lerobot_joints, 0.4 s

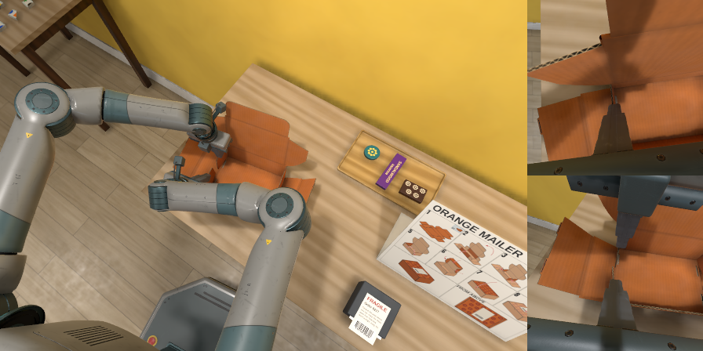R joints 85 -1 -108 102 47 -84 110, 587 122 93, 55 2 -83, 3 -100 0, 0. L joints 97 21 -119 85 94 -62 64, 687 123 93, 9 0 -100, 3 -100 0, 0. Torso joints 746. Base. Camera 347 -247 1042, 32 19 -93, 42 -91 -4
{"right_j1.pos": 84.5, "right_j2.pos": -1.0, "right_j3.pos": -108.4, "right_j4.pos": 102.1, "right_j5.pos": 47.4, "right_j6.pos": -83.7, "right_j7.pos": 110.4, "right_grip.pos": 0, "left_j1.pos": 96.8, "left_j2.pos": 21.4, "left_j3.pos": -119.2, "left_j4.pos": 84.9, "left_j5.pos": 94.2, "left_j6.pos": -61.7, "left_j7.pos": 63.6, "left_grip.pos": 0, "t1.pos": 746.3, "forward.pos": 0.0, "left.pos": 0.0, "turn_left.pos": 0.0}

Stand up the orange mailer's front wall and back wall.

{"right_j1.pos": 83.7, "right_j2.pos": -1.9, "right_j3.pos": -111.3, "right_j4.pos": 101.0, "right_j5.pos": 40.5, "right_j6.pos": -84.2, "right_j7.pos": 112.9, "right_grip.pos": 0, "left_j1.pos": 96.7, "left_j2.pos": 21.9, "left_j3.pos": -119.9, "left_j4.pos": 87.3, "left_j5.pos": 95.4, "left_j6.pos": -61.9, "left_j7.pos": 64.5, "left_grip.pos": 0, "t1.pos": 745.8, "forward.pos": 0.0, "left.pos": 0.0, "turn_left.pos": 0.0}
